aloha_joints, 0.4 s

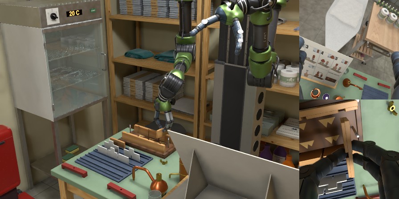R joints -27 -19 103 -31 -95 -62, 326 -146 904, 8 13 -99, -2 99 13, 4, tips 0 -12 145, 12 10 146, -12 10 147. L joints 16 12 147 46 -92 113, 548 253 1410, 80 10 -59, 31 -91 28, 126, tips 0 75 145, 12 -74 147, -12 -74 147. Torso joints 832. Base. Camera 1467 817 1626, -69 -63 -36, -67 74 -2
[0.276, 0.218, 2.561, 0.795, -1.597, 1.964, 1.00, 0.000, 0.075, 0.145, 0.012, -0.074, 0.147, -0.012, -0.074, 0.147, -0.475, -0.324, 1.792, -0.541, -1.661, -1.079, 0.03, 0.000, -0.012, 0.145, 0.012, 0.010, 0.146, -0.012, 0.010, 0.147, 0.832, 0.000, 0.000, 0.000]

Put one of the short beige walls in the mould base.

[0.276, 0.217, 2.561, 0.795, -1.597, 1.964, 1.00, 0.000, 0.075, 0.145, 0.012, -0.074, 0.147, -0.012, -0.074, 0.147, -0.492, -0.327, 1.756, -0.543, -1.609, -1.127, 0.00, 0.000, 0.001, 0.139, 0.012, 0.001, 0.142, -0.012, -0.001, 0.142, 0.832, 0.000, 0.000, 0.000]
